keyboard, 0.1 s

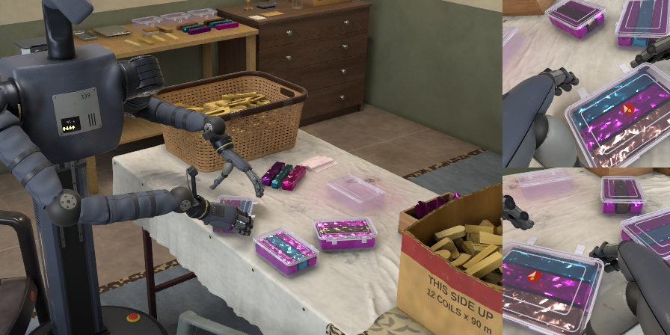R -67 996 1760, 11 79 61, 99 -5 -12, 96, tips 15 -20 119, 21 112 121, 4 109 124, -12 108 121, -28 107 100. L -50 965 1893, -14 92 -37, -95 -2 31, 96, tips 15 29 113, 21 -122 113, 4 -123 115, -13 -123 111, -29 -119 90. Camera 1035, 0 42 91, 100 0 0

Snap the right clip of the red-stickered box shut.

R> thumb 0 2 2 ring 0 -1 0 little 0 -3 2
